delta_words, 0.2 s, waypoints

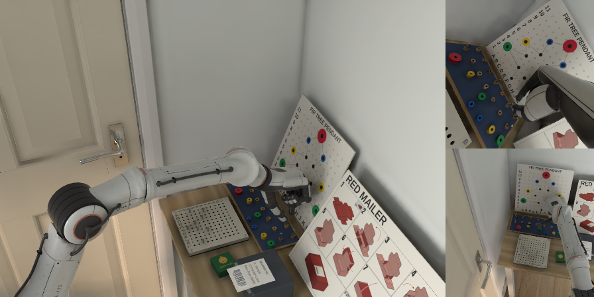R 162 1105 1126, 24 97 -11, 69 -9 72, 2, tips 21 49 177, 22 84 178, 9 62 106, -14 57 94, -30 56 85. Base. Camera 1169, -1 61 79, 100 2 0

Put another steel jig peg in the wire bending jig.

R left 1 down 7 cw 1 open 1t500499500i499501501m500500500r500501499l500500500 B499500500
